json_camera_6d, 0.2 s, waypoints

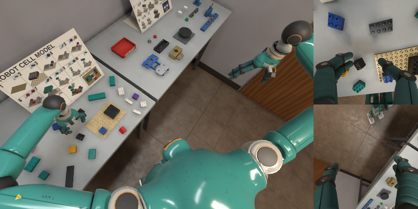R 397 -116 703, -12 43 90, -99 -13 -7, 126, tips 0 -75 146, 12 74 147, -12 74 147. L -402 103 804, -11 44 89, 74 -56 37, 58, tips 0 38 145, 12 -37 147, -12 -37 146. Base. Camera 875, 12 -43 -89
{"right": {"position": [0.397, -0.116, 0.703], "rotation": [-0.082, 0.896, -0.436, -0.989, -0.126, -0.074], "gripper": 0.126, "thumb": [0.000, -0.075, 0.146], "index": [0.012, 0.074, 0.147], "middle": [-0.012, 0.074, 0.147]}, "left": {"position": [-0.402, 0.103, 0.804], "rotation": [-0.666, -0.699, 0.261, 0.738, -0.564, 0.371], "gripper": 0.058, "thumb": [0.000, 0.038, 0.145], "index": [0.012, -0.037, 0.147], "middle": [-0.012, -0.037, 0.146]}, "base": [0.000, 0.000, 0.000]}

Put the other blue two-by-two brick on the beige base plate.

{"right": {"position": [0.397, -0.116, 0.703], "rotation": [-0.081, 0.897, -0.434, -0.990, -0.124, -0.071], "gripper": 0.126, "thumb": [0.000, -0.075, 0.146], "index": [0.012, 0.074, 0.147], "middle": [-0.012, 0.074, 0.147]}, "left": {"position": [-0.514, 0.093, 0.803], "rotation": [-0.463, -0.821, 0.334, 0.879, -0.377, 0.292], "gripper": 0.059, "thumb": [0.000, 0.039, 0.145], "index": [0.012, -0.038, 0.147], "middle": [-0.012, -0.038, 0.146]}, "base": [0.000, 0.000, 0.000]}
